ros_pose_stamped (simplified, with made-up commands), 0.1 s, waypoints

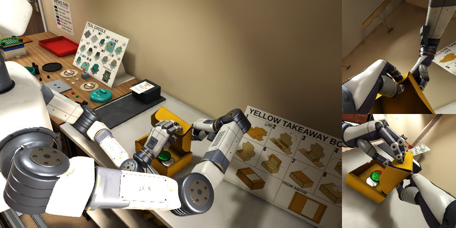R 619 -87 904, -3 17 -98, -16 97 18, 0, tips 33 78 94, 29 110 122, 5 40 64, -10 38 59, -22 38 55. L 543 -58 971, 96 19 -18, -18 -4 -98, 12, tips 15 -34 124, 20 -60 126, 4 -62 126, -13 -57 123, -27 -63 109. Base. Camera 72 -609 1575, 50 64 -59, 81 -58 6
right_pose: {position: {x: 0.6189, y: -0.0865, z: 0.9042}, orientation: {x: 0.083, y: -0.993, z: -0.088, w: 0.009}}
right_gripper: {position: 0.0000}
right_thumb: {thumb_x: 0.0327, thumb_y: 0.0784, thumb_z: 0.0942}
right_index: {index_x: 0.0291, index_y: 0.1097, index_z: 0.1216}
right_middle: {middle_x: 0.0050, middle_y: 0.0398, middle_z: 0.0641}
right_ring: {ring_x: -0.0099, ring_y: 0.0377, ring_z: 0.0591}
right_little: {little_x: -0.0220, little_y: 0.0376, little_z: 0.0545}
left_pose: {position: {x: 0.5433, y: -0.0577, z: 0.9708}, orientation: {x: -0.597, y: 0.485, z: -0.407, w: 0.493}}
left_gripper: {position: 0.0123}
left_thumb: {thumb_x: 0.0148, thumb_y: -0.0336, thumb_z: 0.1240}
left_index: {index_x: 0.0200, index_y: -0.0599, index_z: 0.1258}
left_middle: {middle_x: 0.0036, middle_y: -0.0619, middle_z: 0.1264}
left_ring: {ring_x: -0.0129, ring_y: -0.0574, ring_z: 0.1228}
left_little: {little_x: -0.0268, little_y: -0.0631, little_z: 0.1087}
base: {forward: 0.0000, left: 0.0000, turn_left: 0.000}

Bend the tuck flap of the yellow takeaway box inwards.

right_pose: {position: {x: 0.6198, y: -0.0864, z: 0.9039}, orientation: {x: 0.084, y: -0.993, z: -0.088, w: 0.008}}
right_gripper: {position: 0.0004}
right_thumb: {thumb_x: 0.0332, thumb_y: 0.0780, thumb_z: 0.0940}
right_middle: {middle_x: 0.0049, middle_y: 0.0398, middle_z: 0.0640}
right_ring: {ring_x: -0.0099, ring_y: 0.0378, ring_z: 0.0589}
right_little: {little_x: -0.0215, little_y: 0.0374, little_z: 0.0549}
left_pose: {position: {x: 0.5460, y: -0.0566, z: 0.9618}, orientation: {x: -0.597, y: 0.488, z: -0.406, w: 0.491}}
left_gripper: {position: 0.0229}
left_thumb: {thumb_x: 0.0152, thumb_y: -0.0295, thumb_z: 0.1241}
left_index: {index_x: 0.0210, index_y: -0.0671, index_z: 0.1247}
left_middle: {middle_x: 0.0047, middle_y: -0.0659, middle_z: 0.1244}
left_ring: {ring_x: -0.0119, ring_y: -0.0664, ring_z: 0.1218}
left_little: {little_x: -0.0278, little_y: -0.0670, little_z: 0.1087}
base: {forward: 0.0000, left: -0.0001, turn_left: 0.000}
